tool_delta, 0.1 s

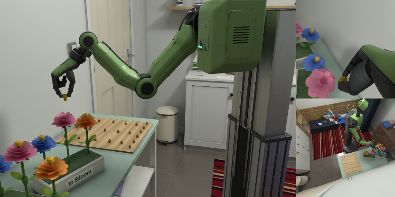R -321 289 974, 0 100 0, -97 0 -24, 5, tips 16 32 124, 16 59 125, 7 44 67, -10 42 59. Base. Camera 643, 0 30 95, 100 1 0

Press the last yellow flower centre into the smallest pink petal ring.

R504500503501499497495t501506499i501495499m500500501r500500500 B500500500
